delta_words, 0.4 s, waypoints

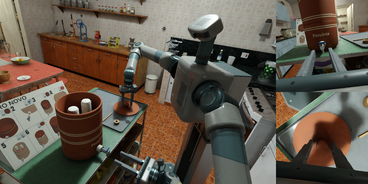R -21 652 1017, 0 100 0, -92 0 -39, 61. L -24 643 512, -91 -1 42, 42 0 91, 44. Base. Camera 1543, 5 46 89, 99 -10 0

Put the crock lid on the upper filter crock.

R down 3 cw 1 close 40 L right 0 tipaway 0 B500500500
